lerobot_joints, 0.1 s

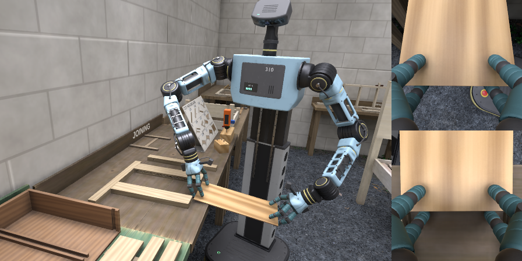R joints 60 38 -100 88 84 -52 29, 405 -103 803, -11 31 -94, 94 33 -1, 76, tips 19 -46 131, 19 46 131, -19 46 131, -19 -46 131. L joints -27 33 -8 94 86 -50 -5, 301 195 754, 25 -71 -66, -94 -33 0, 76, tips 19 46 131, 19 -46 131, -19 -46 131, -19 46 131. Torso joints 795. Base. Camera 1227 416 1376, -79 -53 -31, -57 82 4
{"right_j1.pos": 59.8, "right_j2.pos": 38.2, "right_j3.pos": -99.7, "right_j4.pos": 88.4, "right_j5.pos": 83.7, "right_j6.pos": -51.6, "right_j7.pos": 28.8, "right_grip.pos": 68, "right_thumb_x.pos": 18.9, "right_thumb_y.pos": -45.9, "right_thumb_z.pos": 130.8, "right_index_x.pos": 18.6, "right_index_y.pos": 46.3, "right_index_z.pos": 131.5, "right_middle_x.pos": -18.6, "right_middle_y.pos": 46.2, "right_middle_z.pos": 131.2, "right_ring_x.pos": -18.6, "right_ring_y.pos": -45.8, "right_ring_z.pos": 131.3, "left_j1.pos": -27.0, "left_j2.pos": 33.4, "left_j3.pos": -8.5, "left_j4.pos": 93.9, "left_j5.pos": 86.1, "left_j6.pos": -50.2, "left_j7.pos": -4.8, "left_grip.pos": 68, "left_thumb_x.pos": 19.0, "left_thumb_y.pos": 46.2, "left_thumb_z.pos": 131.2, "left_index_x.pos": 18.6, "left_index_y.pos": -46.0, "left_index_z.pos": 131.1, "left_middle_x.pos": -18.6, "left_middle_y.pos": -45.9, "left_middle_z.pos": 130.8, "left_ring_x.pos": -18.6, "left_ring_y.pos": 45.7, "left_ring_z.pos": 130.6, "t1.pos": 795.3, "forward.pos": 0.0, "left.pos": 0.0, "turn_left.pos": 0.0}

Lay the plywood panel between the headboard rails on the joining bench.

{"right_j1.pos": 59.8, "right_j2.pos": 37.8, "right_j3.pos": -99.7, "right_j4.pos": 88.5, "right_j5.pos": 83.6, "right_j6.pos": -51.6, "right_j7.pos": 29.1, "right_grip.pos": 68, "right_thumb_x.pos": 18.9, "right_thumb_y.pos": -45.7, "right_thumb_z.pos": 130.8, "right_index_x.pos": 18.6, "right_index_y.pos": 46.5, "right_index_z.pos": 131.2, "right_middle_x.pos": -18.6, "right_middle_y.pos": 46.1, "right_middle_z.pos": 131.3, "right_ring_x.pos": -18.6, "right_ring_y.pos": -46.6, "right_ring_z.pos": 131.3, "left_j1.pos": -29.7, "left_j2.pos": 37.5, "left_j3.pos": -8.2, "left_j4.pos": 102.5, "left_j5.pos": 79.3, "left_j6.pos": -49.2, "left_j7.pos": 6.5, "left_grip.pos": 68, "left_thumb_x.pos": 18.0, "left_thumb_y.pos": 46.2, "left_thumb_z.pos": 131.2, "left_index_x.pos": 18.6, "left_index_y.pos": -45.6, "left_index_z.pos": 130.7, "left_middle_x.pos": -18.6, "left_middle_y.pos": -46.1, "left_middle_z.pos": 130.6, "left_ring_x.pos": -18.6, "left_ring_y.pos": 45.7, "left_ring_z.pos": 131.1, "t1.pos": 795.4, "forward.pos": -0.1, "left.pos": 0.0, "turn_left.pos": 0.0}
